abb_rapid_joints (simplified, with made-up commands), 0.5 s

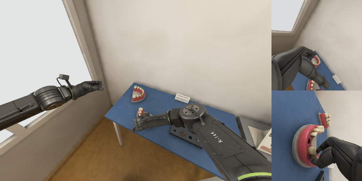R joints 71 6 -124 76 30 -75 80, 532 -68 63, 8 -55 -83, 98 18 -2, 6, tips 14 25 104, 13 49 105, 5 38 53, -8 36 47, -18 35 42. L joints 43 82 -47 131 49 -29 132, 506 209 430, 37 -89 -26, -85 -44 29, 81, tips 13 10 103, 18 -89 104, 3 -89 105, -11 -90 102, -24 -88 86. Torso joints 912. Base. Camera 138 7 739, 74 4 -67, 6 -100 0
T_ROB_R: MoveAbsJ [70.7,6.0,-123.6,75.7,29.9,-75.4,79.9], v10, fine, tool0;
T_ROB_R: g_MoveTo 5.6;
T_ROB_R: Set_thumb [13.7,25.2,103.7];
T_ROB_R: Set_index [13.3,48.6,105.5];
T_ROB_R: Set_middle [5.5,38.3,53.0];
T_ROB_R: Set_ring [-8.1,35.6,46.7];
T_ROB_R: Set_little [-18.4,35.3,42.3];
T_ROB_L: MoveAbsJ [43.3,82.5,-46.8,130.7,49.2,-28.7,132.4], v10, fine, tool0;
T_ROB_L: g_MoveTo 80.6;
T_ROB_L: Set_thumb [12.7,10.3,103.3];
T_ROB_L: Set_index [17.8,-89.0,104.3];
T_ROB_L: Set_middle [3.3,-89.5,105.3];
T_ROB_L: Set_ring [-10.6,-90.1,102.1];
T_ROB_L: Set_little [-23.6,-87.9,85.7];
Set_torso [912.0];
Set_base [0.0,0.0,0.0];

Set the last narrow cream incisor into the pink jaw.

T_ROB_R: MoveAbsJ [71.0,6.1,-123.5,76.1,30.0,-75.6,79.9], v10, fine, tool0;
T_ROB_R: g_MoveTo 12.6;
T_ROB_R: Set_thumb [13.6,20.0,103.8];
T_ROB_R: Set_index [12.2,54.3,105.7];
T_ROB_R: Set_middle [5.5,38.4,52.9];
T_ROB_R: Set_ring [-8.2,35.7,46.5];
T_ROB_R: Set_little [-18.2,35.4,42.3];
